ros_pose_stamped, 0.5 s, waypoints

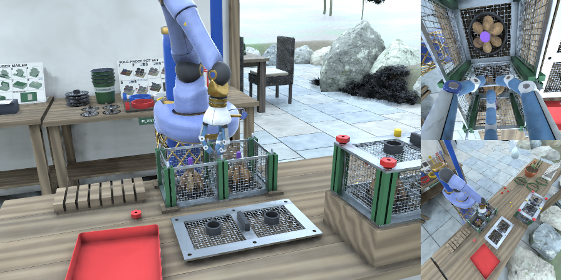R 408 2 146, -2 -7 -100, 81 -58 3, 23, tips 0 -20 147, 16 10 146, -17 10 147. Base. Camera 1535 -316 584, -91 24 -33, 27 96 -3
pose: {position: {x: 0.4082, y: 0.0020, z: 0.1463}, orientation: {x: 0.888, y: 0.458, z: -0.022, w: 0.025}}
gripper: {position: 0.0226}
thumb: {thumb_x: 0.0000, thumb_y: -0.0197, thumb_z: 0.1468}
index: {index_x: 0.0162, index_y: 0.0095, index_z: 0.1463}
middle: {middle_x: -0.0167, middle_y: 0.0100, middle_z: 0.1469}
base: {forward: 0.0000, left: 0.0000, turn_left: 0.000}

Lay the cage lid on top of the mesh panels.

pose: {position: {x: 0.4067, y: 0.0004, z: 0.1705}, orientation: {x: 0.984, y: 0.177, z: -0.008, w: 0.012}}
gripper: {position: 0.0379}
thumb: {thumb_x: 0.0000, thumb_y: -0.0272, thumb_z: 0.1468}
index: {index_x: 0.0238, index_y: 0.0133, index_z: 0.1464}
middle: {middle_x: -0.0231, middle_y: 0.0131, middle_z: 0.1470}
